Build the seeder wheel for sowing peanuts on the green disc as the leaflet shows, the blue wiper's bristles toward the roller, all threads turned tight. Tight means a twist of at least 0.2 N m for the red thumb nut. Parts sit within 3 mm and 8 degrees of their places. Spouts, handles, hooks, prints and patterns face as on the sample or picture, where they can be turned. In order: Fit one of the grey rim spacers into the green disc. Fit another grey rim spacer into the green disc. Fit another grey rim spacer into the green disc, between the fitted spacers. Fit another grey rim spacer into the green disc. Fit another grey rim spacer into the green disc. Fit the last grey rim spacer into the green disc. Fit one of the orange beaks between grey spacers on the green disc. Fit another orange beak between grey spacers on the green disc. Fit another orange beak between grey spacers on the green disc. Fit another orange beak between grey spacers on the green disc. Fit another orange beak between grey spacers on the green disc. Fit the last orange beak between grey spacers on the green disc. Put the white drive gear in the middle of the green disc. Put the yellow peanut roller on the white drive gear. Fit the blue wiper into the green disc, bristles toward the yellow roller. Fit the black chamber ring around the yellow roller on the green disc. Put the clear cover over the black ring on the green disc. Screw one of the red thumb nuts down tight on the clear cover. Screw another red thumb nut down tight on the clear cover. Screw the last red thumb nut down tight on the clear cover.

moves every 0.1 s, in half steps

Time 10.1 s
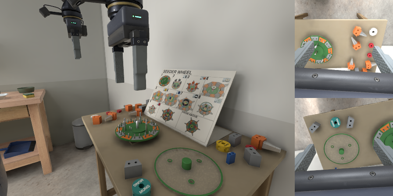C514 R489513322500600500454500589110e464441249 L430495394500600500454500589110e368437345

R499498498 L499498498
B502503500
B508510501
B515520501
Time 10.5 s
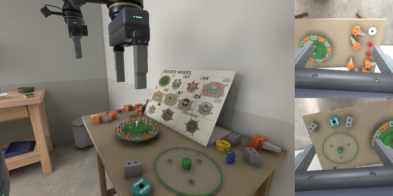C514 R490512325500600500454500589110e464441252 L430494397500600500454500589110e369437347

B523530502
B529539502
B534546503
R498500501 L498500501 B537550503
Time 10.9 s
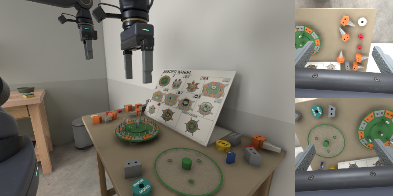C514 R493513347500600500453500588110e467441271 L433495419500600500453500588110e371437366

B540552503
B538550503
B537550503
B533544503
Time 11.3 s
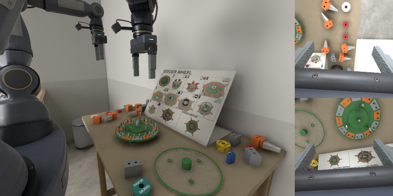C514 R497513375500600500452500588110e472441299 L436495446500600500452500588110e375437393

B529538502
B523530502
B517522501
B508511501
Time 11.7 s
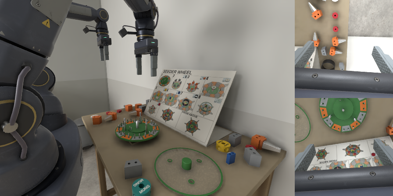C514 R499513391500600500452500588110e474441315 L437495461500600500452500588110e377437410

hold
hold
hold
hold
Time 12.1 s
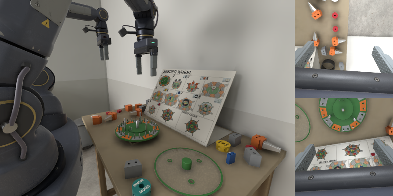C514 R498513390500600500452500588110e474441317 L437495461500600500452500588110e377437410

hold
hold
hold
R498502492 L501500497
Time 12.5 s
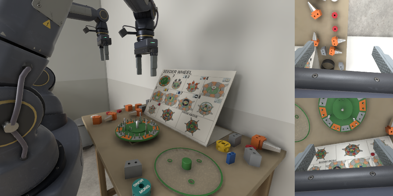C514 R498513390500600500452500588110e474441317 L437495461500600500452500588110e377437411

R498508486500502500500 L504506501
R496524468500504500500 L515516508500498500500
R493542446500506500500 L528528514500494500500
R489564420500510500500 L545546523500492500500
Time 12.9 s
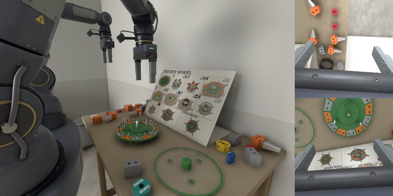C514 R497520382500600500455500589110e473440312 L442500464500600500449500586110e380437413

R485578402500512500460 L557560532500490500500
R484586392500512500460 L568572541500488500500
R485588387500514500460 L575578545502486499500
R484590385500514500500 L578582546502486499500
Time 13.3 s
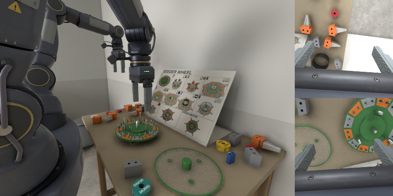C514 R494539359500600500464500593106e471437299 L457516473499600499442500581110e395441424

R482592384500514500500 L578584548502486499460
R481590388500514500460 L578584548501486497460
R483582394500512500461 L578584548501486497460
R487568414500510500500 L578584548502486499460
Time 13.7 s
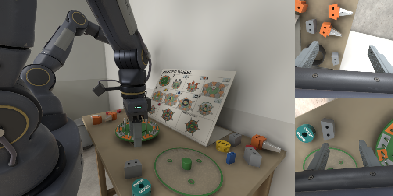C514 R490557336500600500473500596048e470437292 L474534483500600499434500575086e413451435

R489552432498508501500 L580586548502486499460
R494530460498506501500 L578582548502486499467
R495514478 L577580549502486499500
L573576544501486497500
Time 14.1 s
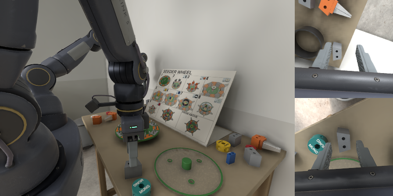C514 R488564329500600500477500597045e471438292 L492552493499600500426500567046e432470444

L565570540501488497500
L550550530502492499500
R499500498 L534534521502494499500
L521520512
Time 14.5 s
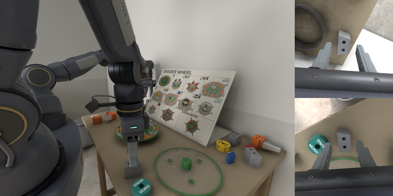C514 R489564329500600500477500597045e471438292 L502563499500600500422500563046e443490447

L508508506
hold
L499498498500498500500
hold
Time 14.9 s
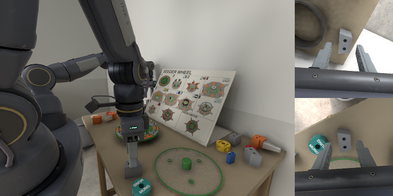C514 R488564329500600500477500597045e472438292 L502564499500600500422500562046e445494447

hold
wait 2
R497498499 L497496497
hold
L497496497
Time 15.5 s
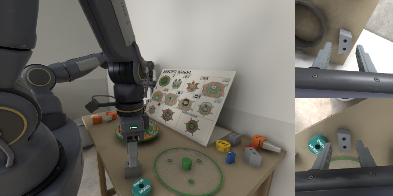C514 R488563329500600500477500597045e471438292 L502563499500600500422500562046e445493447

hold
hold
hold
R499504498
R499512498
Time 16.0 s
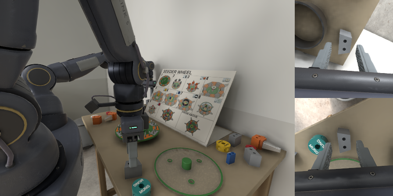C514 R488564329500600500477500597045e472438292 L502563499500600500422500562046e445493447

R499524498
R500532500
R500528500
R497518499
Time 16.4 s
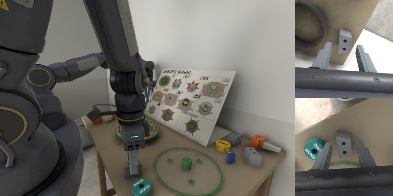C514 R489570329499600500477500597045e476440298 L502563499500600500422500562046e445493447

hold
hold
hold
R500500500500500500460
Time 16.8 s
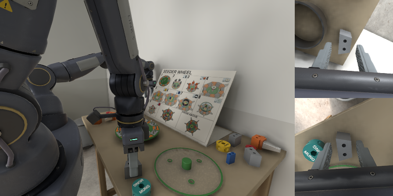C514 R488571329500600500477500597045e477440300 L502563499500600500422500562046e445493447

R500500500500500500460
R499498498500500500460
hold
R499500498502500499460
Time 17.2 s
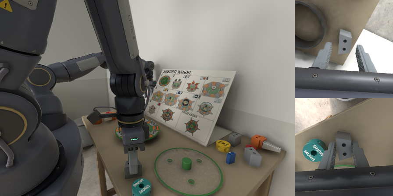C514 R489570329500600500477500597025e477440299 L502563499500600500422500562046e445493447

R497500499502500499470
hold
hold
R499500498
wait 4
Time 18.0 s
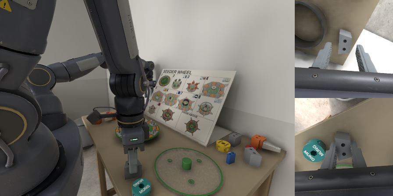C514 R489570329500600500477500597024e477440299 L502563499500600500422500562046e445493447

R499490504
R499476517499502498500
R499450544499508498500
R498432574500512500500
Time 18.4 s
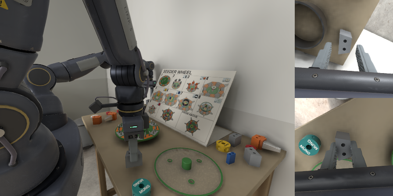C514 R489563336501600500481500598024e474439297 L502563499500600500422500562046e445493447

R497434602501516502500
R497452616501518502500
R499476609500518500500
R499494589500514500500
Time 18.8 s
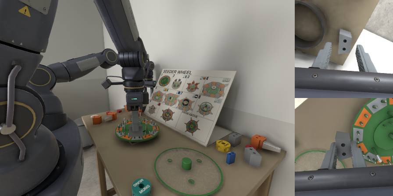C514 R489555359500600499493501600024e473439306 L502563499500600500422500562046e445493447

R499506555502508499500
R498510528502504499500
R499508509502502499500
hold
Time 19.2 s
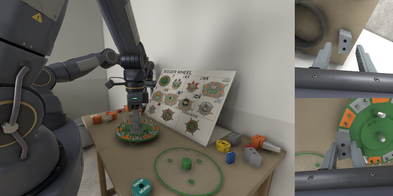C514 R489557365500600500496500600024e474440313 L502563499500600500422500562046e445493447

hold
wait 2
R501502497
R501506497
R499510498
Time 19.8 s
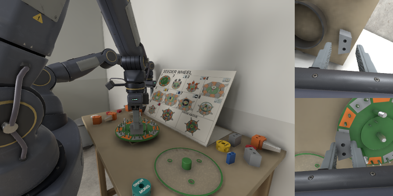C514 R489558365500600500496500600024e474441314 L502563499500600500422500562046e445493447

R499512498
R499514498 L497502499
R499514498 L496510499
R499516498 L496524499
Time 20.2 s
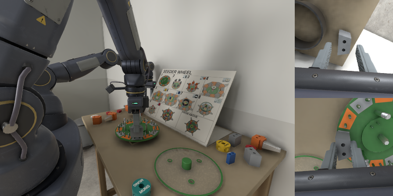C514 R489561365500600500496500600024e475442316 L502565499500600500422500562046e445493447

R499516498 L497532499
R499512496 L497528499
R497508499 L499516498
hold
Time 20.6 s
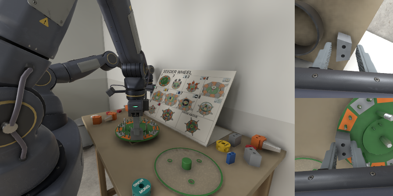C514 R489563365500600500496500600024e476443318 L502570500500600500422500562046e445496448

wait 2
L497498499500500500460
L497498499500502500460
L499498496500500500460
L499498496
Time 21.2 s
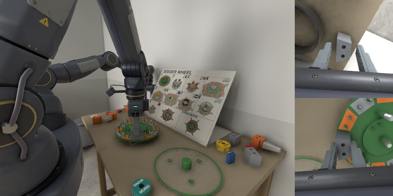C514 R489563365500600500496500600024e476443318 L502571500500600500422500562046e445496448

hold
L497498499500500500469
hold
hold
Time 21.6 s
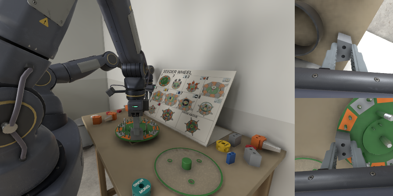C514 R489563365500600500496500600024e476443318 L502571500500600500422500562024e445497448

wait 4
R499502498500500500510
R499502498500500500508
hold
hold
R499496498 L499496496
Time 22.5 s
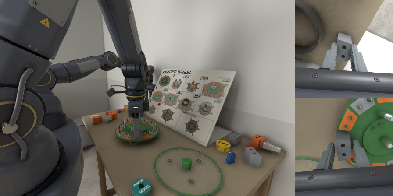C514 R489564365500600500496500600032e476443318 L502571500500600500422500562024e445497448

R497492499 L499492496
R497482499 L499484498
R499470498 L499472498
R507462496500496500500 L498458494
